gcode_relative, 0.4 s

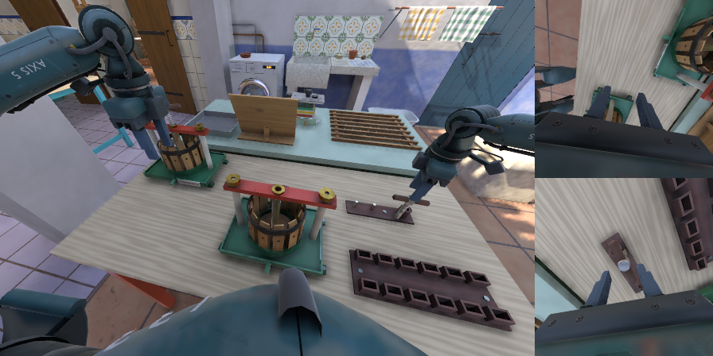R 511 -369 133, -1 -1 -100, -92 40 1, 47. L 432 303 277, -1 1 -100, 100 -3 -1, 46. Base. Head 7 43. Camera 112 10 509, 73 9 -68, 12 -99 0

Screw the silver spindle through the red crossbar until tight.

T2 G91 G1 X0.4 Y1.4 Z-8.3
